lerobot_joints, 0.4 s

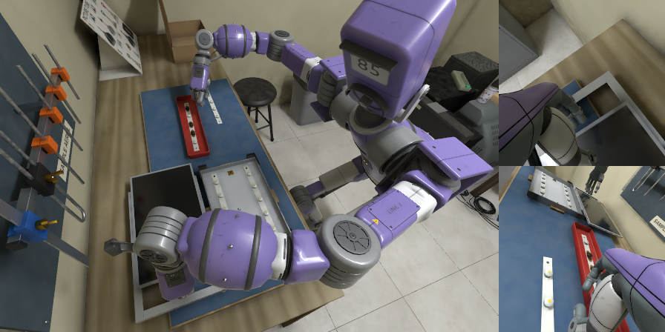R joints 127 86 -81 79 124 -79 -67, 494 -464 53, 1 2 -100, 52 85 2, 12, tips 18 28 107, 17 66 108, 6 43 74, -10 40 65. L joints 141 20 -97 48 94 -92 118, 710 140 72, 5 -55 -84, -3 -84 55, 44, tips 15 -17 124, 21 -76 125, 4 -76 125, -12 -77 121. Torso joints 178. Base. Camera 620 340 660, -24 -57 -78, -94 34 4
{"right_j1.pos": 127.0, "right_j2.pos": 85.6, "right_j3.pos": -81.1, "right_j4.pos": 78.8, "right_j5.pos": 123.9, "right_j6.pos": -79.0, "right_j7.pos": -67.4, "right_grip.pos": 12, "right_thumb_x.pos": 17.7, "right_thumb_y.pos": 27.9, "right_thumb_z.pos": 106.7, "right_index_x.pos": 17.4, "right_index_y.pos": 65.6, "right_index_z.pos": 108.4, "right_middle_x.pos": 6.2, "right_middle_y.pos": 43.3, "right_middle_z.pos": 74.1, "right_ring_x.pos": -10.2, "right_ring_y.pos": 40.3, "right_ring_z.pos": 65.5, "left_j1.pos": 140.7, "left_j2.pos": 19.7, "left_j3.pos": -96.8, "left_j4.pos": 48.3, "left_j5.pos": 94.2, "left_j6.pos": -92.4, "left_j7.pos": 118.0, "left_grip.pos": 46, "left_thumb_x.pos": 14.9, "left_thumb_y.pos": -17.1, "left_thumb_z.pos": 124.4, "left_index_x.pos": 20.7, "left_index_y.pos": -76.1, "left_index_z.pos": 125.3, "left_middle_x.pos": 4.0, "left_middle_y.pos": -75.9, "left_middle_z.pos": 125.3, "left_ring_x.pos": -12.5, "left_ring_y.pos": -76.8, "left_ring_z.pos": 121.4, "t1.pos": 177.6, "forward.pos": 0.0, "left.pos": 0.0, "turn_left.pos": 0.0}

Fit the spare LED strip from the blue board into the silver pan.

{"right_j1.pos": 124.1, "right_j2.pos": 89.9, "right_j3.pos": -81.7, "right_j4.pos": 76.0, "right_j5.pos": 126.3, "right_j6.pos": -81.5, "right_j7.pos": -76.0, "right_grip.pos": 12, "right_thumb_x.pos": 17.8, "right_thumb_y.pos": 27.8, "right_thumb_z.pos": 106.7, "right_index_x.pos": 17.4, "right_index_y.pos": 65.5, "right_index_z.pos": 108.3, "right_middle_x.pos": 6.2, "right_middle_y.pos": 43.5, "right_middle_z.pos": 73.8, "right_ring_x.pos": -10.3, "right_ring_y.pos": 40.3, "right_ring_z.pos": 65.6, "left_j1.pos": 140.7, "left_j2.pos": 19.7, "left_j3.pos": -96.8, "left_j4.pos": 48.4, "left_j5.pos": 94.2, "left_j6.pos": -92.4, "left_j7.pos": 118.1, "left_grip.pos": 46, "left_thumb_x.pos": 14.9, "left_thumb_y.pos": -16.6, "left_thumb_z.pos": 124.8, "left_index_x.pos": 20.7, "left_index_y.pos": -75.5, "left_index_z.pos": 125.3, "left_middle_x.pos": 4.1, "left_middle_y.pos": -76.3, "left_middle_z.pos": 124.9, "left_ring_x.pos": -12.4, "left_ring_y.pos": -76.6, "left_ring_z.pos": 122.0, "t1.pos": 177.6, "forward.pos": 0.0, "left.pos": 0.0, "turn_left.pos": 0.0}
